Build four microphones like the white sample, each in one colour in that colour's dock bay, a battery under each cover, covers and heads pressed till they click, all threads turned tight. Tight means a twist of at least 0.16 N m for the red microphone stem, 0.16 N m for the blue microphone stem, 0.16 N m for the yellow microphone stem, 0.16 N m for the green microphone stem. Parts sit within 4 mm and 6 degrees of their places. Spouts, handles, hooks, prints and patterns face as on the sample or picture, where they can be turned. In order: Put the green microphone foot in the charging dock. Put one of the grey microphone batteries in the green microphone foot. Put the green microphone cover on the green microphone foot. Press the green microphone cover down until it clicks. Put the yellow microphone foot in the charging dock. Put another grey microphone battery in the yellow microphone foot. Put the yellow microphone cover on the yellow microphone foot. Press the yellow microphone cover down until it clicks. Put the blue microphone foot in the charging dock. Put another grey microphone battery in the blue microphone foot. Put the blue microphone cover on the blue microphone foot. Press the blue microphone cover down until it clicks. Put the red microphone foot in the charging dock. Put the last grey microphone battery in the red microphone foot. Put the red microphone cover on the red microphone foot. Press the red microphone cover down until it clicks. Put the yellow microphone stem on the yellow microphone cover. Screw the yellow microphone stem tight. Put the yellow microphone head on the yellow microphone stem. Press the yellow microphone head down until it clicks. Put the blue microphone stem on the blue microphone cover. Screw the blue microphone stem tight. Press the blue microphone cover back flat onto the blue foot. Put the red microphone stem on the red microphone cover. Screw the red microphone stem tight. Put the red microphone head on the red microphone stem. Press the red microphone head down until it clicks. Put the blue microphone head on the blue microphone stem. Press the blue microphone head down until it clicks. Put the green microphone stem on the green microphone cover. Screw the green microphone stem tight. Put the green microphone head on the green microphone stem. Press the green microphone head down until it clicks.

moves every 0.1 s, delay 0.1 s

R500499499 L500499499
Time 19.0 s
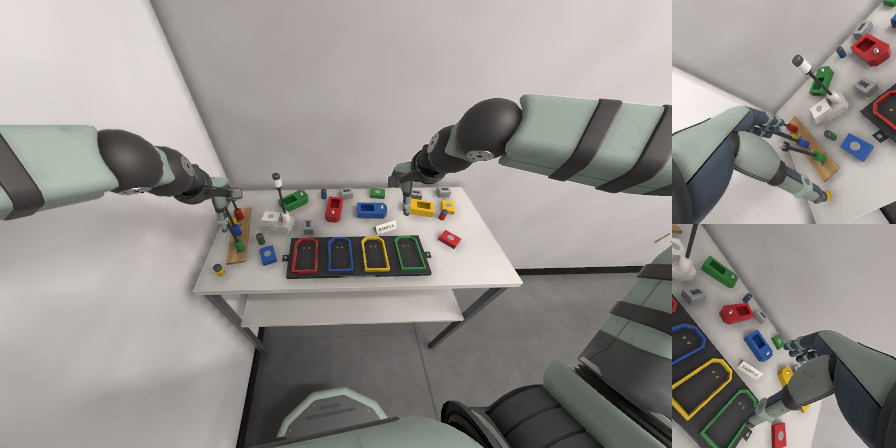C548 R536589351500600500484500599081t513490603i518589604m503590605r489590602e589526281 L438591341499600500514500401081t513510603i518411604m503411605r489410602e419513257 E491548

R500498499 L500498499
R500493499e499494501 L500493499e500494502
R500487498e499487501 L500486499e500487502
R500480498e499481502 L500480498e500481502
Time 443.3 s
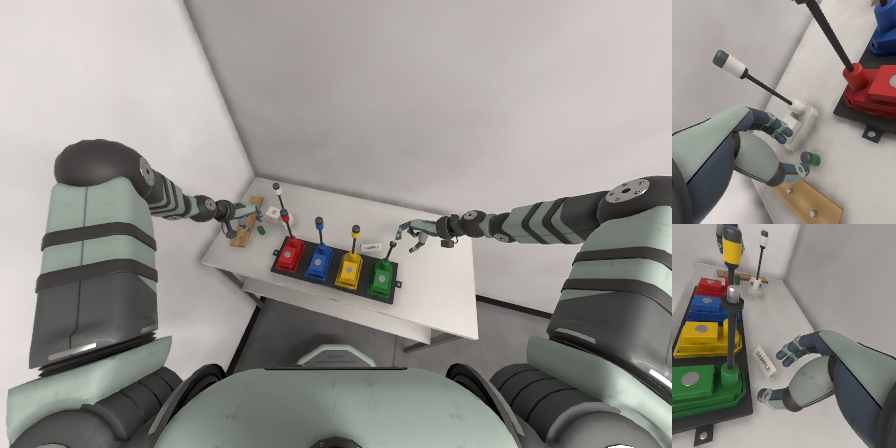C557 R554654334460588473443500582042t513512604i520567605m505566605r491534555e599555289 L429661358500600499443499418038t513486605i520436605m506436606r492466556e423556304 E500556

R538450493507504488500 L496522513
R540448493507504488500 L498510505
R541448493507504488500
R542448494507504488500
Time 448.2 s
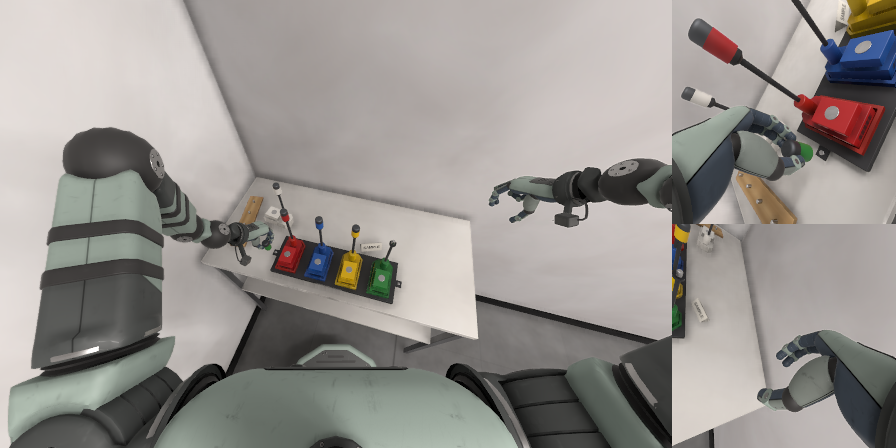C556 R598606330500600500457500590042t513512604i520567605m505566605r491534555e591514258 L443661336500600500442500419017t513476605i520446605m505447605r492466549e430548304 E500556

L541477454r500499499
L545476458
L549476465
L552475472
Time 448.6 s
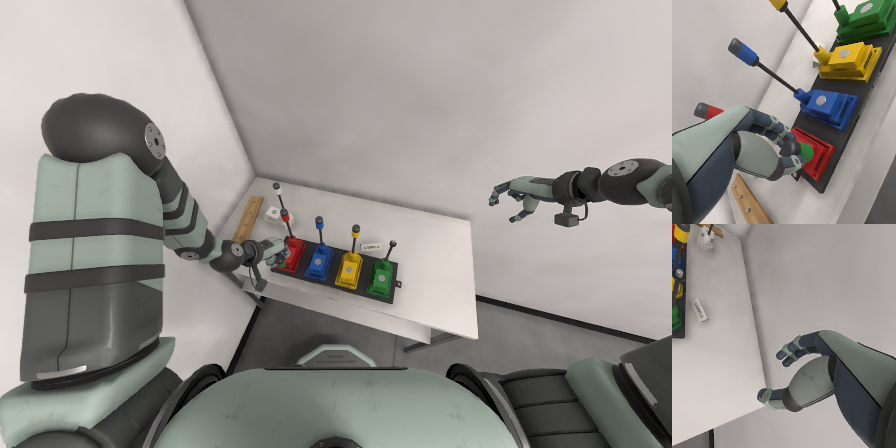C556 R598606330500600500457500590042t513512604i520567605m505566605r491534555e591514258 L460652317499600500441500419016t513476604i520446605m505447606r492465547e440537301 E500556

L555475480e557470473
L557475487e546470467
L558476496e532474468
L558476504e518482475
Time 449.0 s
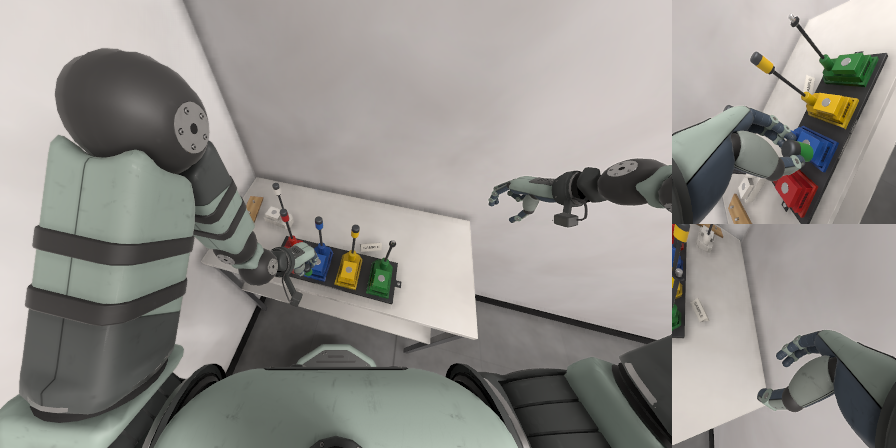C556 R598607330500600500457500590042t513512604i520567605m505566605r491534555e591514258 L481642308499600500441499419016t513476604i520446605m505447606r492465547e461525290 E500556

L558477511e504491488
L558478515e496500502
L557479519e498508509
L557480521e504513512
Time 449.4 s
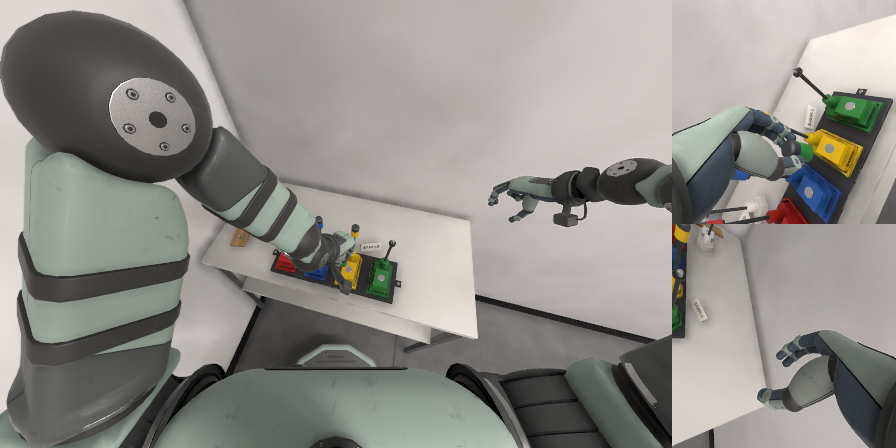C556 R598606331500600500457500590042t513512604i520567605m505566605r491534555e591514259 L506633313499600500441499420016t513476604i520446605m505447606r492465547e465520285 E500556

L556483523e509519515
L555486523e512526518
L545494520e512530519
L533501515e511530517
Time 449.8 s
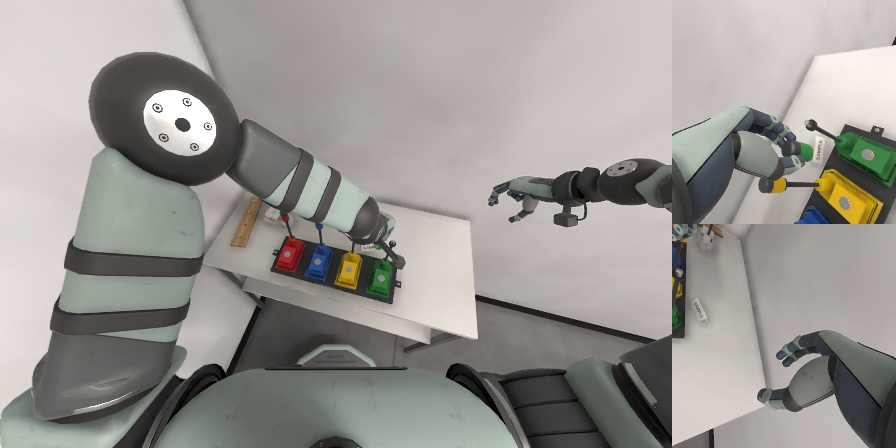C556 R598607330500600500457500590042t513512604i520567605m505566605r491534555e591514258 L530626322499600500441499420016t513476604i520446605m505447606r492465547e468527290 E500556

L516502508e507520511
L505500502
hold
hold
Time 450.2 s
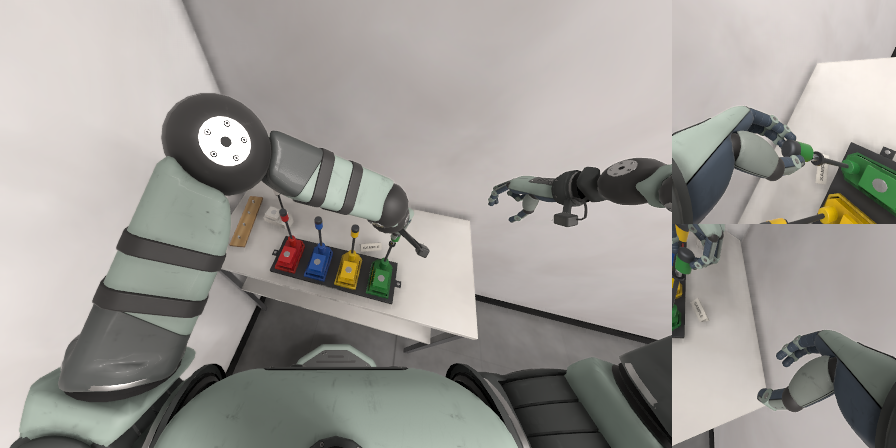C556 R598606330500600500457500590042t513512604i520567605m505566605r491534555e590514258 L539626326499600500440499420016t513476604i520446605m505447606r492465547e470535294 E500556

L498500496501500501500
L497500495501500503500e504503501
L498501496e502506503
L499502498e500508505
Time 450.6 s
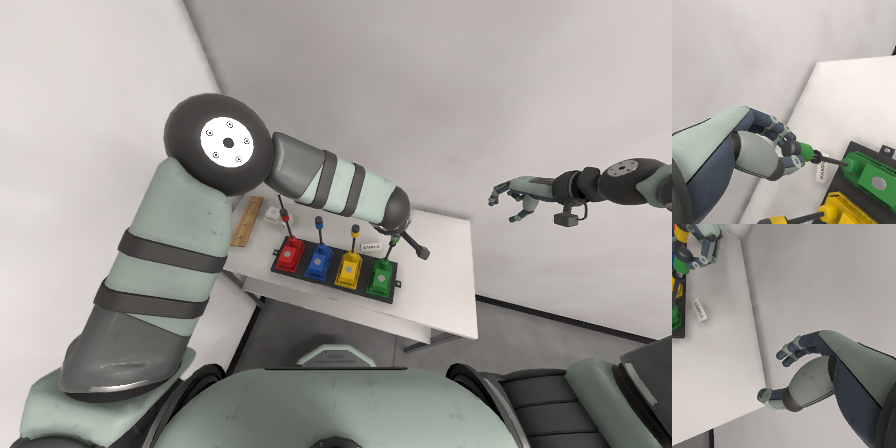C556 R598606330500600500457500590042t513512604i520567605m505566605r491534555e591514258 L538627325497600501440499420016t513476604i520446605m505447606r492465547e471535294 E500556

L498503499e500507504
L498504499e502506503
L498505498e503505502
L499504498e504505501
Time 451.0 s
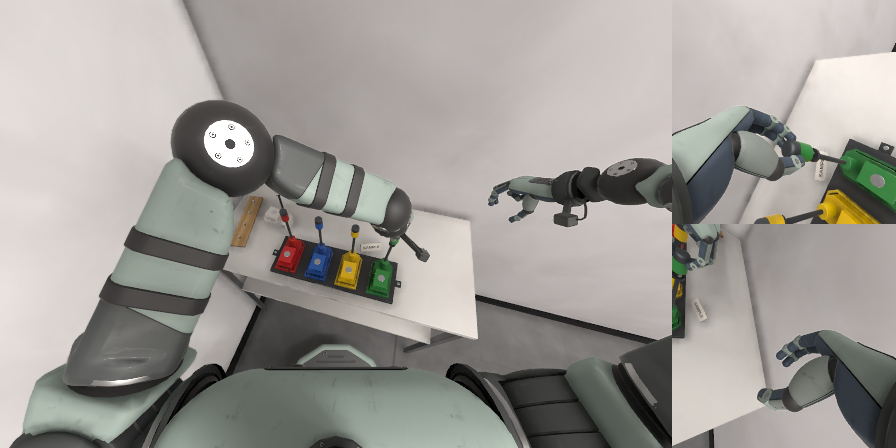C556 R598606330500600500457500590042t513512604i520567605m505566605r491534555e591514258 L538628325496600501440499420016t513476604i520446605m505447606r492465547e471537296 E500556

L500502499e503504501
L499501499e502503501
Le502502501
hold
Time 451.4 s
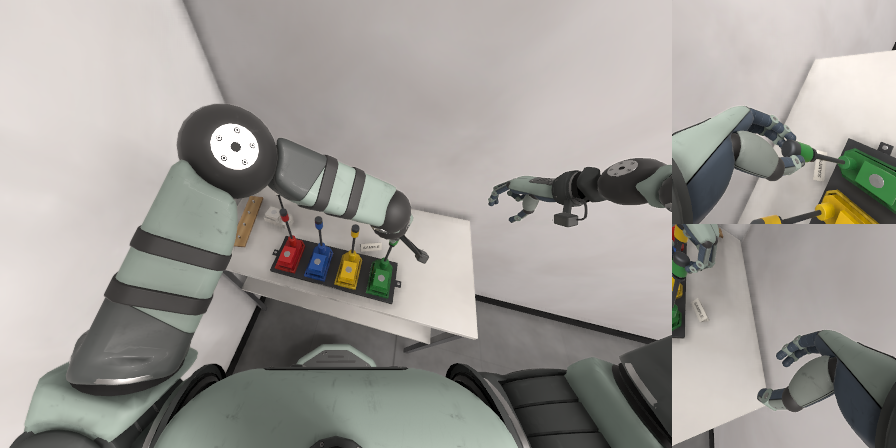C556 R598606330500600500457500590042t513512604i520567605m505566605r491534555e590514258 L538629325496600501440499420016t513476604i520447605m505447606r492465547e471538296 E500556

hold
hold
Lt500487496r500499499
L498500499
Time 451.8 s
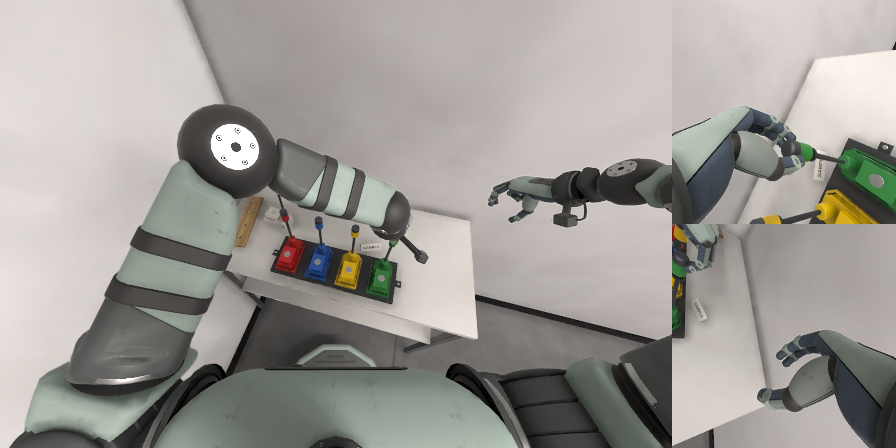C556 R598607330500600500457500590042t513512604i520567605m505566605r491534555e591514258 L538630325496600501440499420016t513476604i520447605m505447606r492465547e471538296 E500556

hold
hold
hold
L499502498t501477492i498511497m500511495r500500501
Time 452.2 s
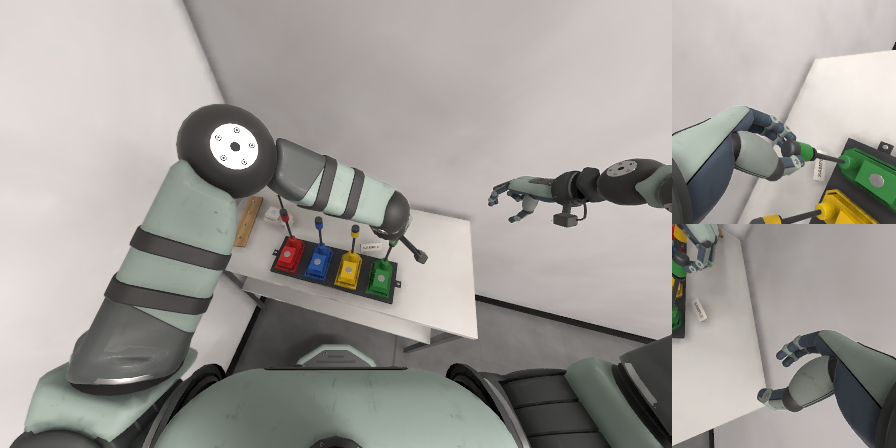C556 R598607330500600500457500590042t513512604i520567605m505566605r491534555e591514258 L538630325496600501440499420016t512476604i520447605m505447606r491464546e471538296 E500556

L498504498t504466483i497517493m499517491
L498507498t505462479i497519492m499520489
L498510498t506461479i497520491
L499512499500500500500t506463479m501520489e501512505
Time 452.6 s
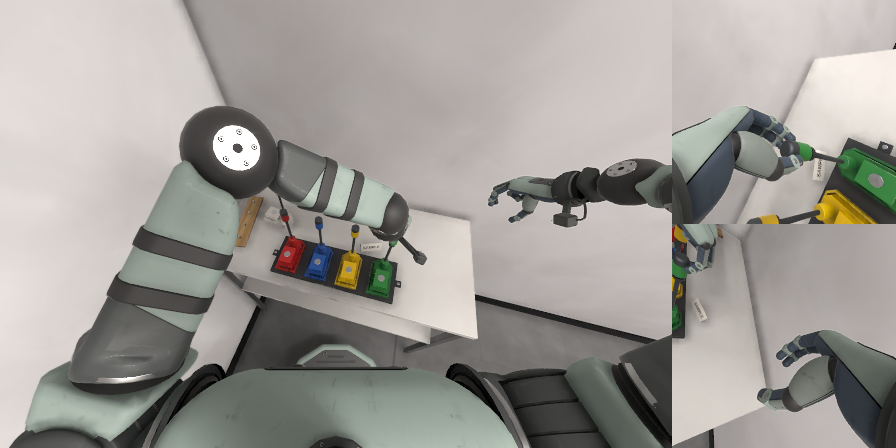C556 R598607331500600500457500590042t513512604i520567605m505566605r491534555e591514259 L538631325497600502440499420014t512474604i519447605m503448605r491464547e471539297 E500556

L499513498i499521491e500515507
L499506498t505462479e498511506
L498501498t505462479e497505504
L498500498e498503503
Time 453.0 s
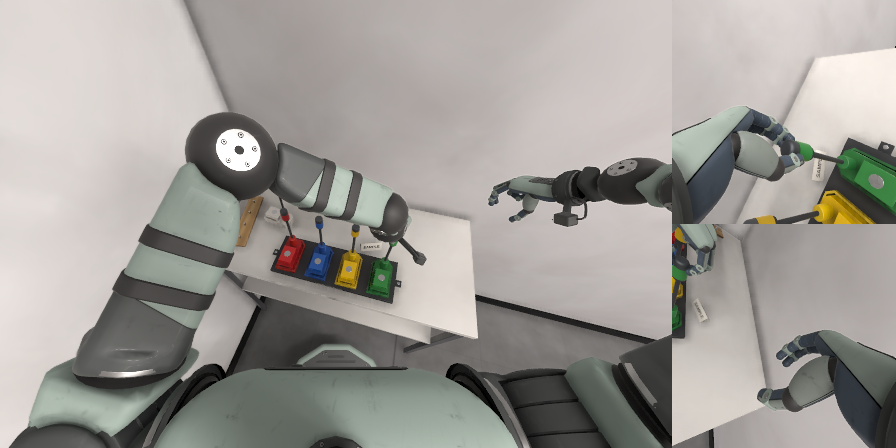C556 R598606331500600500457500590042t513512604i520567605m505566605r491534555e591514259 L539631326497600502441500420015t513474604i518447605m505448606r491464547e471541299 E500556

hold
hold
hold
Lt503470486i499516494m499516492
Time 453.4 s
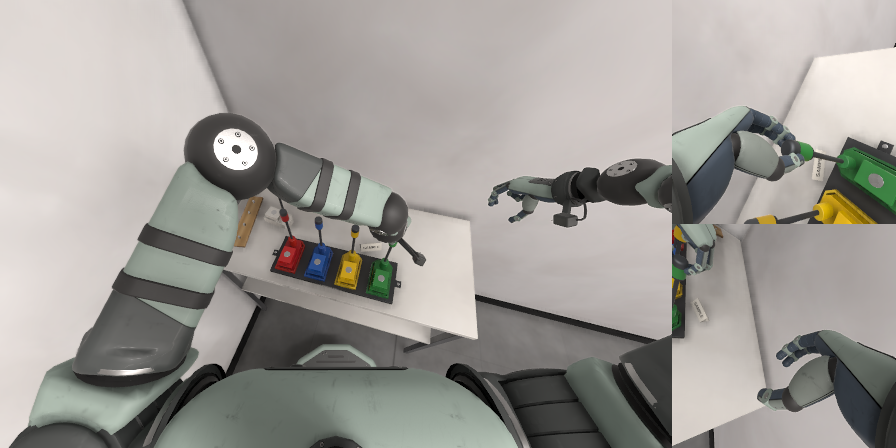C556 R598607330500600500457500590042t513512604i520567605m505566605r491534555e591514258 L538632325496600502440499420015t514474604i519447605m506447606r491464547e470542299 E500556

Lt501489497i500506499m500506498
Lt500501500i499500500m500499500
Li499499500
Lt499501500m500499500
Li500500499m500499500
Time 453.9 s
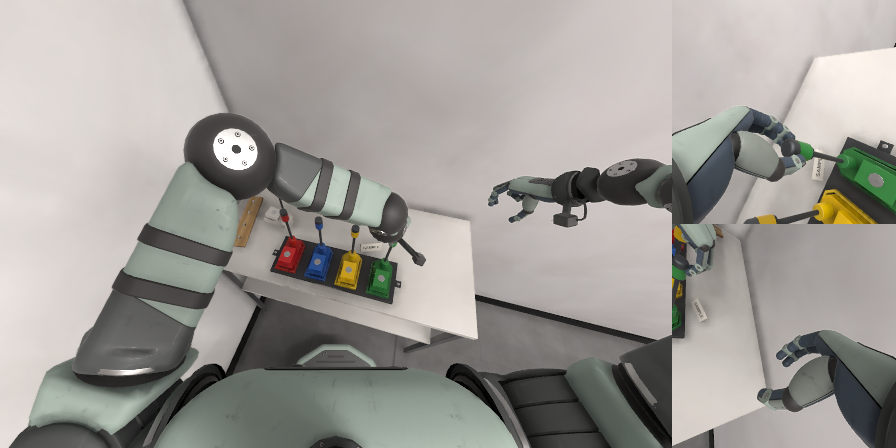C556 R598607330500600500457500590042t513512604i520567605m505566605r491534555e591514258 L538632325496600502440499420019t514476604i519444606m505446606r491464547e470542299 E500556

Lt499503500i499498500m500497500
Lt499507499i500493499m500492499r500501502
Lt499507500i500492500m500492499r500501504
Lt499504500i501494500m500495499r500501504
Li501499501m500499500r500501505
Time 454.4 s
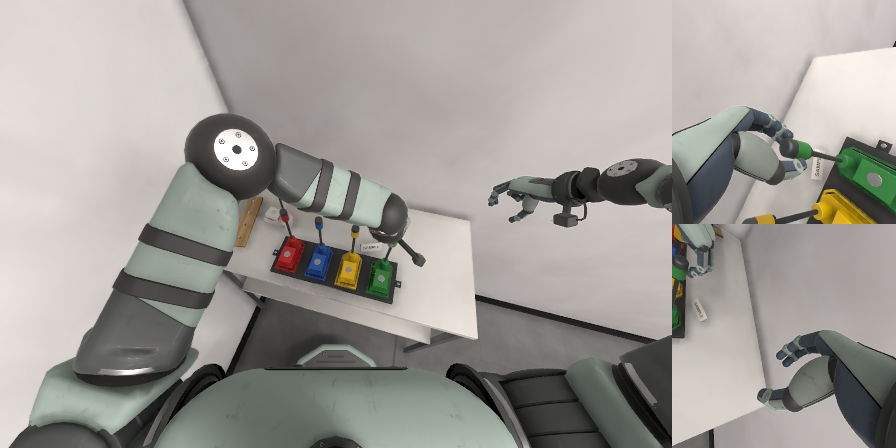C556 R598607330500600500457500590042t513512604i520567605m505566605r491534555e591514258 L538632325496600501440499420030t513482604i519439605m505439605r492464549e470542299 E500556

L499495500i501502500m500501500r500501504
L499491500500500499500t500499500i501503500r500501504
L499487500500500498500i500502500m500501500
L499486499500500498500
